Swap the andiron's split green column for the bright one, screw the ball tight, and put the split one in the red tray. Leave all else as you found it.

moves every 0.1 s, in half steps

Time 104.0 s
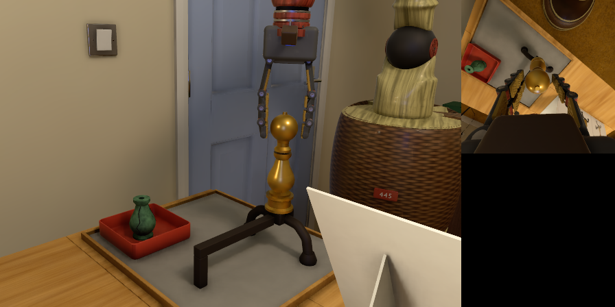C517 R526547437500600500599500488062e587422501

R501496502498396501500
R501498504501396502500
R501498502501396502500
R502496501500394500500
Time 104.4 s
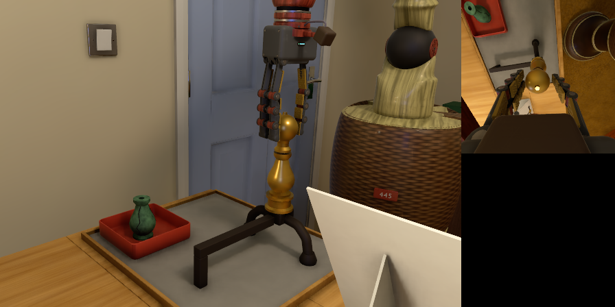C517 R526547437500600500573500568062e588422502

R502496501500394500500
R501496502500396500500
R501498502500396500500
R501498502500396500500
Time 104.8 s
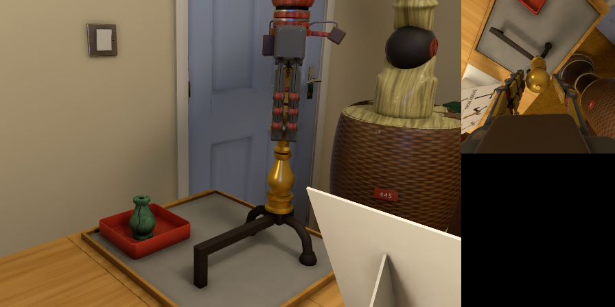C517 R526547436500600500504500600062e587422502

R503498503501396502500
R503496503501396502500
R502496501500396500500
R501496502500396500500
